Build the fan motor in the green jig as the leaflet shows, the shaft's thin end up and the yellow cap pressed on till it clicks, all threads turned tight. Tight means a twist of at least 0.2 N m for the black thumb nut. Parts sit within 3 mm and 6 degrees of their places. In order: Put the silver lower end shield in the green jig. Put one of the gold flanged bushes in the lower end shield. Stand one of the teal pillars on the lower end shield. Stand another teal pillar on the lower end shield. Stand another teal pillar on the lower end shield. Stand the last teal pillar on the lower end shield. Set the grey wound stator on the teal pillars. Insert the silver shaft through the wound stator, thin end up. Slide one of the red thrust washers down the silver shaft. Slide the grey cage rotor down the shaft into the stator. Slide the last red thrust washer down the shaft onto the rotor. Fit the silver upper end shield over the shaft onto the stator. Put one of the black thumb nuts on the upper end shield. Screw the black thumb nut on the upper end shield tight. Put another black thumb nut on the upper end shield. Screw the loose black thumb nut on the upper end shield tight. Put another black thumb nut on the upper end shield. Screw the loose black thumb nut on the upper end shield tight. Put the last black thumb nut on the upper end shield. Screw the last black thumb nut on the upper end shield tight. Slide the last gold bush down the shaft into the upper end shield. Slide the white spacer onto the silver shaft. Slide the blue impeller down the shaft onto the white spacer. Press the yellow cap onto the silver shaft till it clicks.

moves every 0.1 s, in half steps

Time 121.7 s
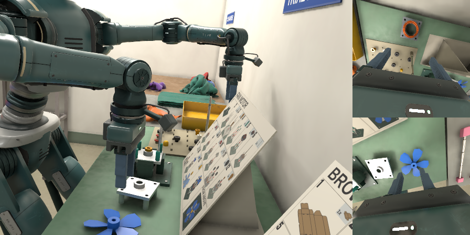C516 R481584396500600501486501401043e423518349 L554564512505600499492500400102e497508566

L565582511
L556588507
L544592505
L528588503
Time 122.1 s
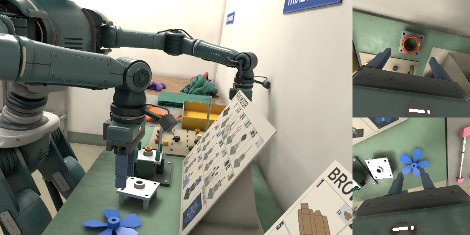C516 R481584396500600501486501401043e423518349 L565583514505600499492500400102e500518557

L516574503
L506552501
L502534498
hold
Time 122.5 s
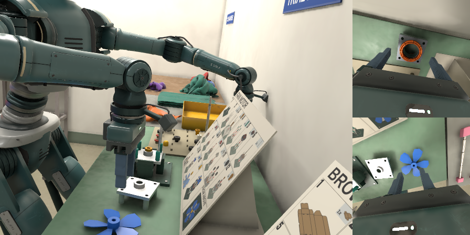C516 R481584396500600501486501401043e423518349 L566592514506600499492500400102e501524554

L500504500
hold
hold
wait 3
L502522500498500498500
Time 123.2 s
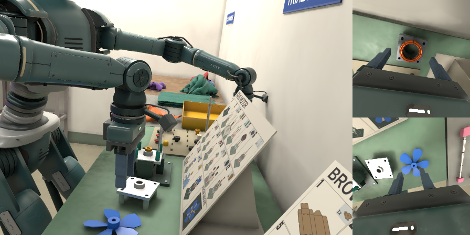C516 R481584396500600501486501401043e423518349 L566593514506600499492500400102e501524554

L502544500
L500562502
L500562498500502500500
L498552498
